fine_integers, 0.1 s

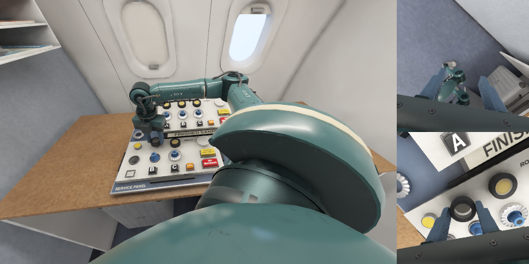R 444 -298 76, 0 0 -100, -91 -43 0, 45. L 239 438 196, 0 0 -100, 92 -40 0, 60. Base. Head -57 42. Camera 75 -70 475, 41 -62 -67, -83 -55 0
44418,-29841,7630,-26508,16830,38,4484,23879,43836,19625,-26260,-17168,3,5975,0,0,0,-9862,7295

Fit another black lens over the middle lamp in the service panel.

44513,-29861,7233,-26511,16826,41,3485,23883,43834,19626,-26260,-17168,3,5975,-6,-4,4,-9854,7296
